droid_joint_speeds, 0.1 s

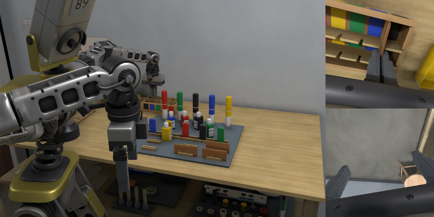R joints 9 110 13 119 119 -98 32, 301 -364 1127, 0 0 -100, 0 100 0, 110. L joints 87 93 -108 56 -78 73 -147, 258 710 881, 0 0 -100, -95 32 0, 3. Torso joints 422. Base. Camera 423 -987 1524, -7 92 -38, 100 6 -4

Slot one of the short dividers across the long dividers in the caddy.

[0.01, 0.00, 0.00, 0.00, 0.00, 0.00, 0.00, 0.00, -0.05, -0.02, -0.05, -0.02, 0.07, -0.08, -0.02, 1.00, 0.000, 0.000, 0.000, 0.00]
